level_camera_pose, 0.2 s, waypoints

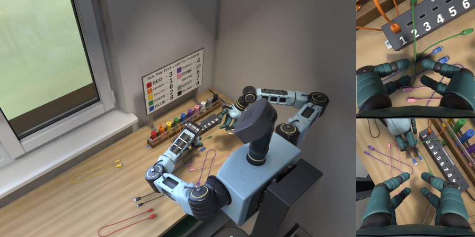R 221 1117 1081, -50 86 -8, -16 0 99, 21, tips 19 -19 131, 19 19 131, -19 18 131, -19 -19 131. L 42 1239 1040, -6 94 32, 98 0 19, 18, tips 19 17 110, 19 -17 109, -19 -17 109, -19 17 109. Base. Camera 1294, -1 70 71, 100 2 0
R555779520450586492484500599021t500500500i500500500m500500500r500500500 L510810510494594532598500519018t500500500i500500500m500500500r500500500 B500500500

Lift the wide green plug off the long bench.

R555779520450586492484500599022 L511814510493594533598500519017r500499500
